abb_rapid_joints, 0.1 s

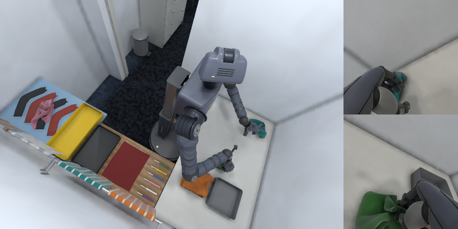R joints 30 29 -68 93 8 -73 82, 490 -128 868, -8 4 -100, 95 -29 -9, 3, tips 13 32 125, 22 50 125, 3 50 127, -13 48 122, -27 49 109. L joints 21 31 -50 86 -15 -59 79, 574 232 888, 24 8 -97, -92 -31 -26, 28, tips 15 -25 125, 21 -69 125, 4 -68 125, -12 -68 122, -27 -71 109. Torso joints 890. Base. Camera 48 -497 2085, -10 38 -92, 85 51 12
T_ROB_R: MoveAbsJ [30.4,29.0,-67.8,92.6,7.7,-73.2,81.9], vmax, fine, tool0;
T_ROB_R: g_MoveTo 2.8;
T_ROB_R: Set_thumb [13.1,32.0,124.5];
T_ROB_R: Set_index [21.8,49.6,125.5];
T_ROB_R: Set_middle [3.4,50.0,126.7];
T_ROB_R: Set_ring [-12.6,48.0,121.7];
T_ROB_R: Set_little [-27.1,48.8,108.7];
T_ROB_L: MoveAbsJ [21.2,31.0,-50.5,86.5,-15.2,-58.6,78.6], vmax, fine, tool0;
T_ROB_L: g_MoveTo 28.4;
T_ROB_L: Set_thumb [15.0,-25.1,124.6];
T_ROB_L: Set_index [20.8,-68.5,125.1];
T_ROB_L: Set_middle [4.0,-68.4,125.2];
T_ROB_L: Set_ring [-12.3,-68.4,121.8];
T_ROB_L: Set_little [-27.2,-70.8,109.0];
Set_torso [889.8];
Set_base [0.0,0.0,0.0];

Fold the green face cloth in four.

T_ROB_R: MoveAbsJ [29.6,27.1,-65.5,91.2,7.9,-77.2,85.8], vmax, fine, tool0;
T_ROB_R: g_MoveTo 0.0;
T_ROB_R: Set_thumb [22.2,79.3,98.2];
T_ROB_R: Set_index [17.1,22.3,109.7];
T_ROB_R: Set_middle [5.6,33.5,117.6];
T_ROB_R: Set_ring [-12.5,47.1,121.3];
T_ROB_R: Set_little [-27.1,49.3,109.2];
T_ROB_L: g_MoveTo 28.3;
T_ROB_L: Set_thumb [14.9,-24.5,124.1];
T_ROB_L: Set_index [20.8,-68.3,125.0];
T_ROB_L: Set_middle [4.0,-68.3,125.2];
T_ROB_L: Set_ring [-13.0,-67.9,121.6];
T_ROB_L: Set_little [-28.0,-70.3,109.0];
